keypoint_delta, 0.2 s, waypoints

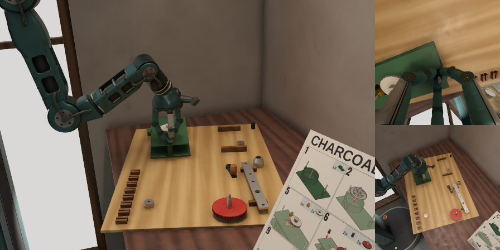R -83 483 1139, -1 100 -4, -73 -3 -68, 8, tips 0 -11 152, 13 7 152, -10 6 152. Base. Camera 562, -2 37 93, 100 5 0

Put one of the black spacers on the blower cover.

R500505500494500494506500506t500511494i483490489m516493491 B500500500
